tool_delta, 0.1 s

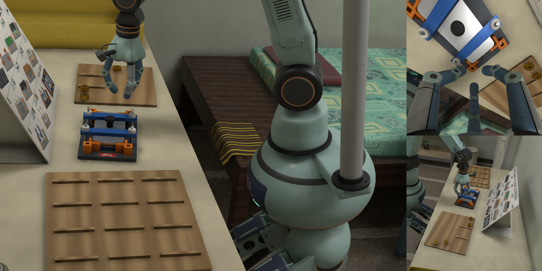R -125 731 1573, 0 100 0, -37 -1 93, 33, tips 0 -25 147, 21 12 147, -21 12 147. Base. Camera 837, 5 47 88, 99 -11 0

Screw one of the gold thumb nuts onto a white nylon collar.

R513531501500500454499t500500500i501501500m500501500
